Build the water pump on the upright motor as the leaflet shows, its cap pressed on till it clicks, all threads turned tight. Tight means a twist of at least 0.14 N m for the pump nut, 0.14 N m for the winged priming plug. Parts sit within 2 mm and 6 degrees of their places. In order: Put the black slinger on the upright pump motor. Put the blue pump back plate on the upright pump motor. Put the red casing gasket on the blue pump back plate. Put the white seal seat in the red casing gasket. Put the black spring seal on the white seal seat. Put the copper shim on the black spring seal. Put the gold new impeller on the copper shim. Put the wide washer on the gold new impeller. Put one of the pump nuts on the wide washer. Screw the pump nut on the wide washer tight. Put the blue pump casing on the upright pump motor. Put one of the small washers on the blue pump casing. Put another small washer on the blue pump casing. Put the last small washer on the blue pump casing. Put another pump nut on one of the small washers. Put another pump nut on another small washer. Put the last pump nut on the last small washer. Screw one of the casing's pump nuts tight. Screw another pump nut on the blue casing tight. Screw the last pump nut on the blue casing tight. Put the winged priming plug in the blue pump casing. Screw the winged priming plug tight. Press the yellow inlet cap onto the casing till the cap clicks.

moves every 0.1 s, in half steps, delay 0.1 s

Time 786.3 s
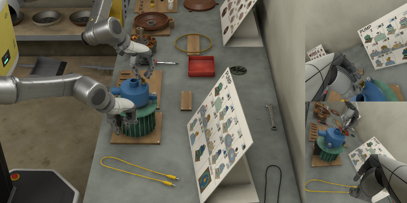C536 R463757564500600500575500567009t516532634i517569636m507547581r489544571e372675507 L478753633500600499411499455015t516465634i526434635m507434635r489456571e442682709

L498508506t500498500i500501500m500502500
L498504502t501495500i500505500m500505500
hold
Lt501494500i500505500m500505500
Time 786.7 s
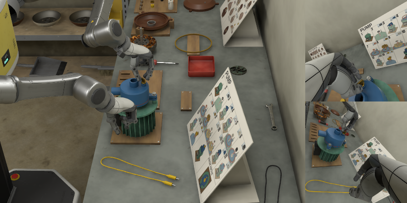C536 R463757564500600500575500567009t516532634i517569636m507547581r489544571e372675507 L478754633500600500411500455006t517461635i526438635m507439635r489456571e442683709

Lt501495500i500505500m500505500
Lt501495500i499500500m500505500
L496498504500508500500t500498500i500501500m500502500
L498498502500544500500t501492497i499505498m499503498r500500499e499496536
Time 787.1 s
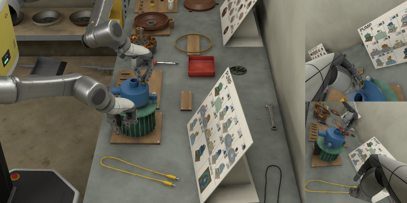C536 R463757564500600500575500567009t516532634i517569636m507547581r489544571e372675507 L478754633500600500410500457002t517458635i526438636m507442636r489456571e442683709

L500498502500582500500t501485494i498510497m499506496r500500497
L498498504498604500500t502480492i497513495m499508495e494504594
L498498504498608500500t502481492i498511496r500500497
L498498504498610500500t502481492i498512495m499508496r500500497e485506588
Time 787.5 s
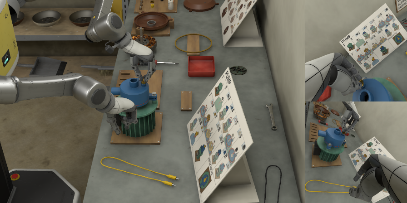C536 R463757564500600500575500567009t516532634i517569636m507547581r489544571e372675507 L478755633499600501405499532000t517456634i526440636m507443635r489456568e441682726

L498498502498608500500t501481492r500500497
L498496502496600500500t501482493r500500497
L498498502496592500500t501482493r500499497e488466514
L500498502498584500500t501482493r500499497
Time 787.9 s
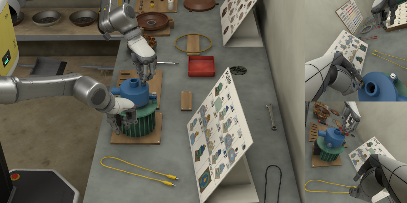C536 R463757564500600500575500567009t516533634i517569636m507547581r489544571e372675507 L479755633500600501449499586000t517456634i526440635m506443635r489456563e438679736

L500496502498576500500t501482493r500499497
L500496500498572500500t501482493m500508496r500499498e514554498
L500496500498580500500t501481493e524610498
L500496502498594502500t501480492r500498499
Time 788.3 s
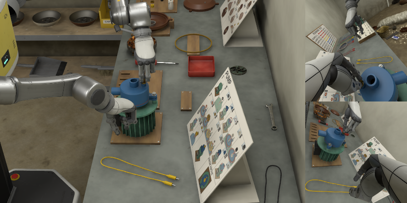C536 R463757564500600500575500567009t516532634i517569636m507547581r489544571e372675507 L479755633501600500503500600000t517457634i526440635m506443635r489455561e440686735

L498496500500606502500t501481492
L496496498500610500500t500482493
L496496498500610502500t500482493
L496496500500608502500t500481493e510518360
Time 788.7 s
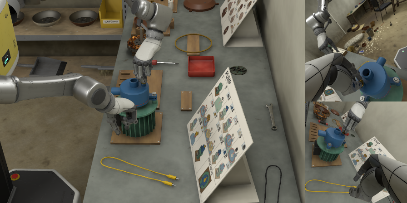C536 R463757564500600500575500567009t516532634i517569636m507547581r489544571e372675507 L479755633500600500573500569000t517457634i526440635m506443635r489453560e444700718

L496496500500584502500t500490497i499506498m500504498
L496496500500544500500t500501500i500501500m500501500
Li500499500m500499500
L496496502502502500500
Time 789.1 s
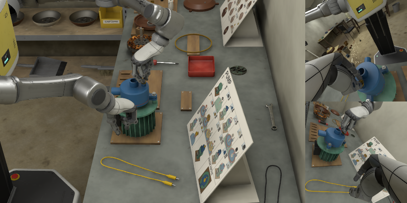C536 R463757564500600500575500567009t516532634i517569636m507547581r489544571e372675507 L479755633500600499589501545002t517459635i526439636m506442635r489453560e444701704

Lt500500499i500499500m500499500
Li500499500m500498500
Lt499504500i500495500m500495500
Lt499505500i499496500m500494500r500502505
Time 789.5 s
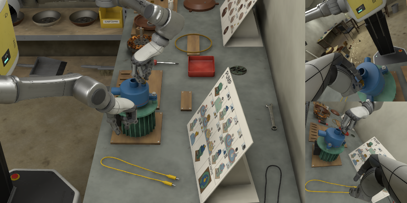C536 R463757564500600500575500567009t516532634i517569636m507547581r489544571e372675507 L479754632500600500589500545008t517461634i526436636m506438635r489453560e444701703

Lt499505500
Lt500502500r500501506
L498494504500496500500t500501500i500498500m500498500r500501506
L498484504500492500500
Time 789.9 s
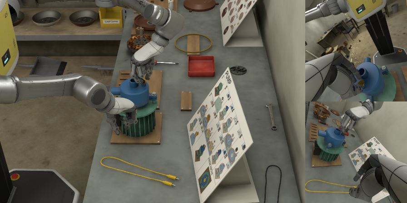C536 R463757564500600500575500567009t516532634i517569636m507547581r489544571e372675507 L479754632500600500589500546013t516465634i525435636m507435635r489455567e444700704

L498480504500470500500t500503500i500496500m500496500r500501504
L498486502500438498500t499504500m500496500e499492572
L498496504498414498500e498484598
L498498506498406500500
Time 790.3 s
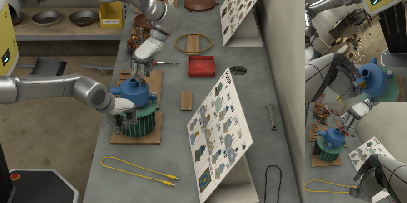C536 R463757564500600500575500567009t516532634i517569636m507547581r489544571e372674507 L479752633501600501558499581021t515468634i525431636m507430635r489456571e444697717

L496498506498406500500
L498496504498406500500e481456578
L496498502496426500500
L496498502496462500500
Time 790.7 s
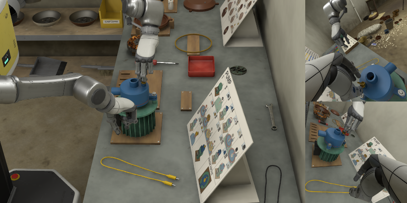C536 R463757564500600500575500566009t516532634i517569636m507547581r489544571e372675507 L479752633499600501507499600022t515469634i525431636m507430635r489456571e441689733

L496498502
hold
hold
hold
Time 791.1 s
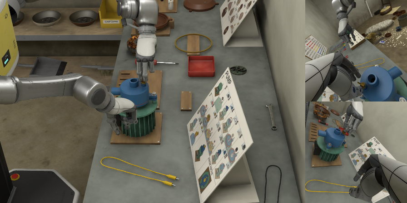C536 R463757564500600500575500567009t516532634i517569636m507547581r489544571e372675507 L479752633499600500502500600022t515469634i525431636m507430635r489456571e440688734

L498500504500468498500t500498500i500502500m500501500
L498500504500436498500i500501500m501500500
L494498504498424498500t501493498i500504499m500503499r500500499
L492498504498422498500t500499500i500502500m500501500r500501500e496496512
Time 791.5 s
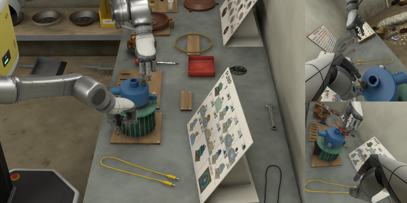C536 R463757564500600500575500567009t516532634i517569636m507547581r489544571e372675507 L479752634500600501467499594018t516466634i525433635m507431635r489456571e438680737

L494498502498420498500t500499500i500501500e504530510
L498498502498414498500t500493498i500503499m500503499r500500498
L498498502498408498500t500500501i501500500m500501501r500499500
L496498500498406498500t500499500i500502500m500501500
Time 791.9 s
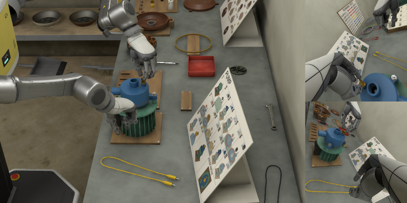C536 R463757564500600500575500567009t516532634i517569636m507547581r489544571e372675507 L479752634500600500418500558010t517461633i526435635m507434634r489456570e439685736

L494498498500406498500t499505502i500498501m500499501r500500501e515498432
L496498500500406500500t500502500m500501500
L496498500502404500500
L496498502502404500500e506484402
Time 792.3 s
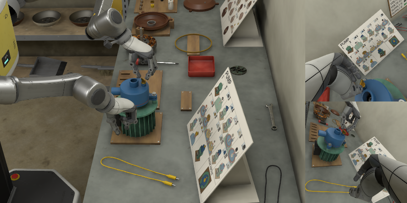C536 R463757564500600500575500566009t516532634i517569636m507547581r489544571e372675507 L478752634500600498400500493015t516465634i526434636m507434635r489456571e442685721

L496498502502416500500
L496504502504452498500
L496510502m500499500
L498512504502496500500
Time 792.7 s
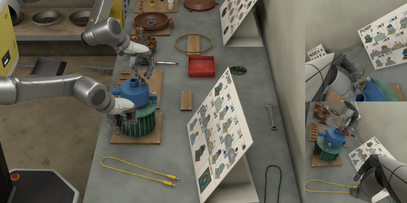C536 R463757564500600500575500567009t516532634i517569636m507547581r489544571e372675507 L478754634501600499410500456015t516465634i526434636m507434635r489456571e442684710

L498508504t500499501i500503500m500502500
L498504502500500500500t501497501i500506500m500505500
L498502500t501496500
Lt501495500i500506500m500505500
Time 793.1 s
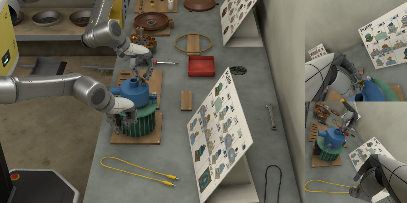C536 R463757564500600500575500566009t516532634i517569636m507547581r489544571e372675507 L478754634500600499411500455008t516462634i526438636m507438635r489456571e442684710

Lt501494500i500502500m500505500
Li500501499m500505500
Lm500505500
Lt500494497i499506498m500502498
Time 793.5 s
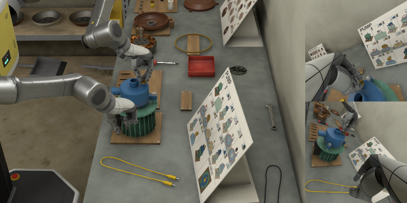C536 R463757564500600500575500567009t516532634i517569636m507547581r489544571e372675507 L478755634500600499411500455002t517459635i526439636m507442636r489456571e443685709

Lt501487495i498511497m499505496r500500497
Lt502481492i497514496m499508495
L498498502500514500500t502482493i497512496r500500497e500496508
L498498502500552500500t502482493r500500497
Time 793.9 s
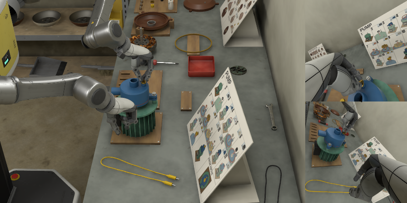C536 R463757564500600500575500567009t516532634i517569636m507547581r489544571e372675507 L478755634500600500407500463000t517457634i525441636m507443635r489456568e443684710

L498498502500588500500t501482493r500500497e495496582
L498498504500604500500t501482493r500500497
L498498502498608500500t501482493r500499497e488506594
L498498502498610500500t501482493r500499497
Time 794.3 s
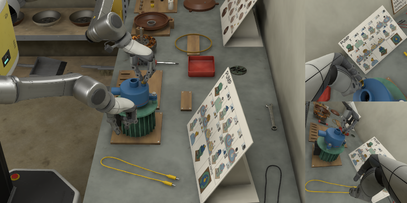C536 R463757564500600500575500567009t516532634i517569636m507547581r489544571e372675507 L479755633500600500403500526000t517457634i525441636m507443635r489456564e441684727

L498498502498606500500t501482493r500499497
L498498502498598500500t501482493e487484538
L496498502498590500500t501482493r500499498e488456508
L498498502498582500500t501482493
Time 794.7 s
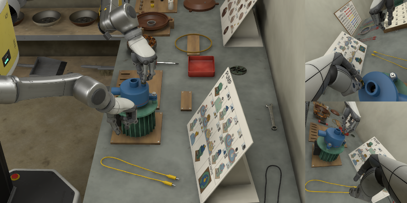C536 R463757564500600500575500566009t516532634i517569636m507547581r489544571e372675507 L479755633501600501452500587000t517457634i525441636m507443635r489455561e438679736

L500498502498576500500t501483493i498512495r500498499e504496484
L498498500500572500500t501482493e516562494
L498498502500582500500t500482493e524610490
L498498502500596502500t501481493i497510496
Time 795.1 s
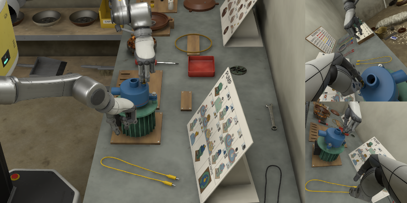C536 R463757564500600500575500566009t516532634i517569636m507547581r489544571e372675507 L479755633501600500507500600000t517457634i526441636m507443635r489453560e440688735

L498498502500606502500t500482493
L496498500500608502500t500483493
L496498500502608500500t500483493i498512495e516532374
L496498500502608500500t500484494i498511496
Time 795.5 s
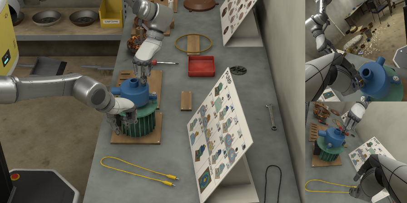C536 R463757564500600500575500567009t516532634i517569636m507547581r489544571e372675507 L479755633501600499575500566000t517457634i526441636m507443635r489453560e444700717

L496496502502578500500t500493497i499505498m500503498
L496496502502534502500t500501500i499500500m500499500
Li499499500
Li499499500m500499500
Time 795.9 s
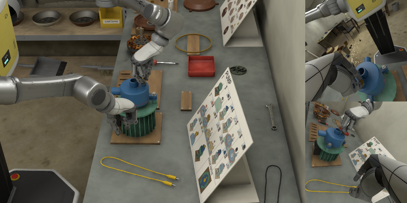C536 R463757564500600500575500567009t516532634i517569636m507547581r489544571e372675507 L479755633500600499589501545002t517459634i525439636m507441635r489453560e444701705

Lt500500499i500499500m500499500
Lt500501500i500498500m500498500
Lt499505500i500495500m500495500r500501502
Lt499506500m500495500r500502505
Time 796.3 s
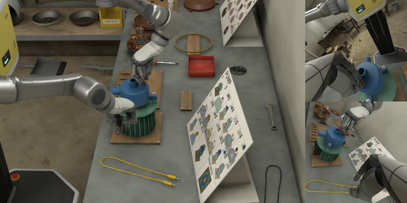C536 R463757564500600500575500567009t516532634i517569636m507547581r489544571e372675507 L479755632500600499589500545008t517462634i525436636m507438635r489454561e444701704

Lt499504500i500497499r500501506
Lt500501500i501499499r500501506
L496492502500496500500t500501500i501497500m500498500r500501505
L496480502500490500500m500498500r500502504
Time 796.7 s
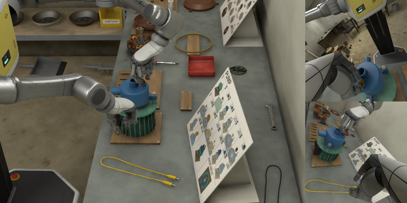C536 R463757564500600500575500567009t516532634i517569636m507547581r489544571e372675507 L479754632500600499589500546013t516464634i526435635m507435635r489455568e444701705

L498480504500464498500t499504500i500495500m500495500r500501503e503482536
L498490504500432500500i500497500
L500496508498412500500r500500501
L498498508498406500500e490480600
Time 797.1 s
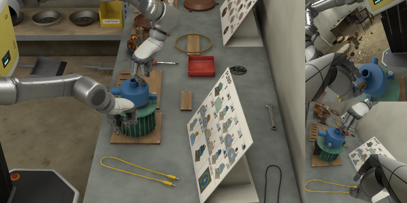C536 R463757564500600500575500567009t516532634i517569636m507547581r489544571e372676507 L479752633501600501562499578021t516468634i526431635m507430635r489456571e444698719

L498498506498404500500e485464588
L498498502496406500500
L496498500496434500500
L494498502496470500500
